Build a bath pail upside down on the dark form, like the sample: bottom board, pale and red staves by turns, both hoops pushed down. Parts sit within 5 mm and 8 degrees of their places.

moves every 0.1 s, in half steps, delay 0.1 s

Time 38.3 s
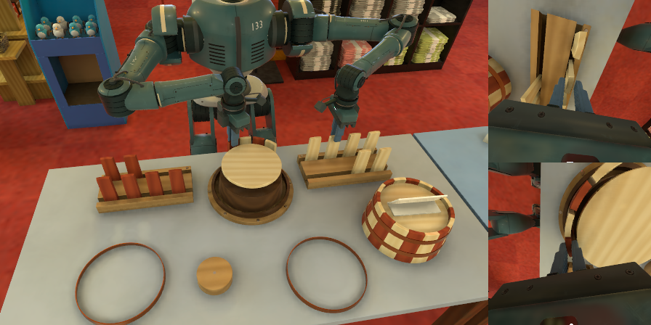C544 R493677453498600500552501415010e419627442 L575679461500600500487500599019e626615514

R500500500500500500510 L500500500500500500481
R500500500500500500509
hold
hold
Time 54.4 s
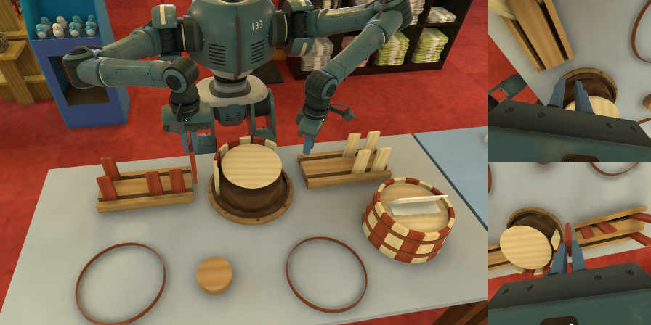C544 R472656415499600500404499472010e405613447 L556670437500600500461500408019e606591487

R559588495499446499500 L640500520501446499500e581558586
R531558497499472499500 L637502520500446497500e566550587
R510526499499490499500 L624504518500450497500
L605504515500458500500
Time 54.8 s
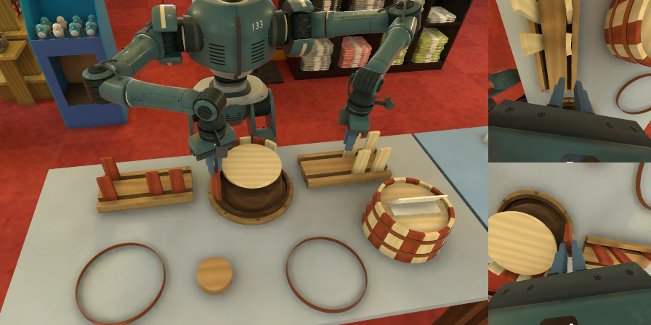C544 R481669415500600500415499447010e412619444 L584671441500600500500500400019e621602505

L568504509500474500500e519526537
L535504505501486499500e510520516
L513502502
hold
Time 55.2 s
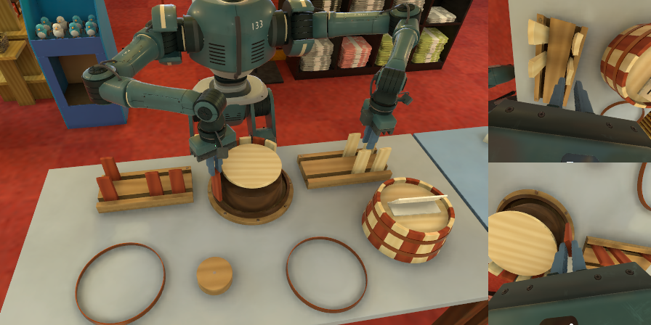C544 R481669414500600499415499447010e411619444 L594672443500600501514501401019e623606510

hold
R504506504 L499502499499500499500
R511510509501500501500 L499504499
R515516513503500503500 L497514500
R515518513 L497524503
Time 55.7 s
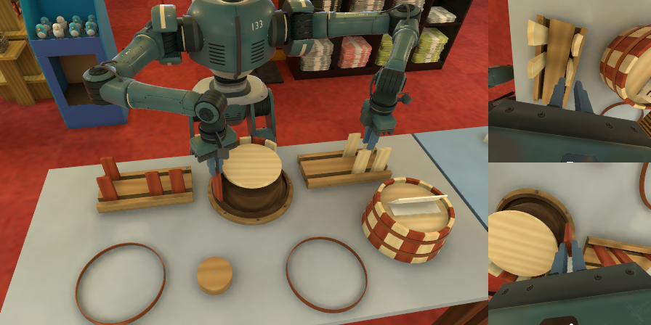C544 R483671416499600500415499447010e413620443 L594672443501600500514500401019e623606510

R510522510501502501500 L499530501
R501526504 L500530500497500500500
R499524501501502499500 L500524500
R499516501 L500514500
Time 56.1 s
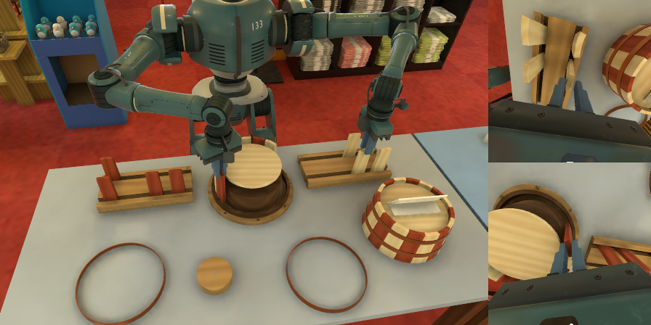C544 R484676417498600501414499448010e414622443 L594678443501600499514499401019e624608510

R500508500
hold
R500502500499500501510 L500500500500500500481
R500502500499500501509
